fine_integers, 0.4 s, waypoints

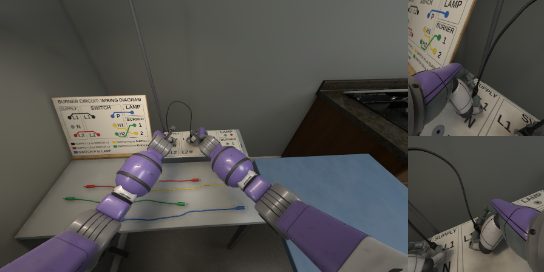R 647 42 56, 39 69 -61, 87 -49 0, 9, tips 17 30 106, 17 65 108, 6 43 74, -10 40 65. L 649 144 52, 57 -39 -72, -57 -82 -1, 10, tips 17 -29 107, 18 -64 108, 6 -43 73, -10 -41 65. Base. Head -3 44. Camera 118 -4 570, 72 -4 -69, -5 -100 0
64723,4181,5646,-21460,-12488,-10523,919,1739,2978,10636,1748,6460,10801,640,4335,7365,-1011,4048,6529,64925,14364,5183,26056,-8159,10489,953,1741,-2933,10658,1795,-6448,10789,635,-4326,7315,-992,-4055,6531,0,0,0,-521,7674

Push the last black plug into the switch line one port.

64169,3268,6801,-21453,-12479,-10516,888,1778,2989,10636,1743,6407,10792,637,4370,7377,-1011,4058,6680,64480,14637,5715,26059,-8156,10472,941,1694,-2952,10650,1811,-6507,10791,634,-4383,7421,-991,-4064,6522,5,0,0,-505,7661
